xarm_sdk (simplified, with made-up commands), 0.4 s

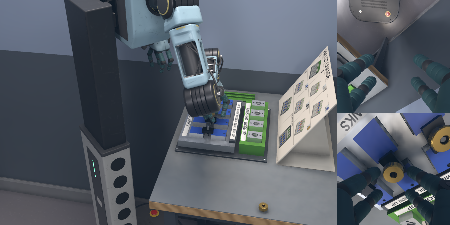R 257 -179 52, 3 -14 -99, 99 14 1, 34, tips 18 -25 131, 19 25 131, -19 25 131, -19 -25 131. L 242 182 104, 0 0 -100, -7 100 0, 52, tips 19 34 131, 19 -34 131, -19 -34 131, -19 34 131. Base. Camera -548 -1219 922, 42 72 -55, 85 -52 -3
right.set_servo_cartesian([257.0, -178.8, 52.0, 179.6, 8.3, 97.8])
right.set_gripper_position(261)
right.move_thumb(18.2, -25.3, 131.3)
right.move_index(18.6, 25.2, 131.1)
right.move_middle(-18.6, 24.8, 131.1)
right.move_ring(-18.6, -24.6, 130.8)
left.set_servo_cartesian([242.0, 181.8, 104.1, 180.0, -0.1, -175.7])
left.set_gripper_position(393)
left.move_thumb(18.7, 33.9, 131.4)
left.move_index(18.6, -34.0, 131.0)
left.move_middle(-18.6, -33.8, 131.1)
left.move_ring(-18.6, 33.7, 131.0)
base.move(0.0, 0.0, 0.0)

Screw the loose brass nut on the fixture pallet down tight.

right.set_servo_cartesian([270.5, -169.0, 51.1, 180.0, 8.2, 156.8])
right.set_gripper_position(257)
right.move_thumb(18.2, -25.8, 131.3)
right.move_index(18.6, 24.6, 131.1)
right.move_middle(-18.6, 24.7, 131.2)
right.move_ring(-18.6, -24.1, 130.5)
left.set_gripper_position(392)
left.move_index(18.6, -33.8, 131.0)
left.move_middle(-18.6, -34.1, 131.2)
left.move_ring(-18.6, 34.0, 131.0)
base.move(-0.1, 0.0, 0.0)
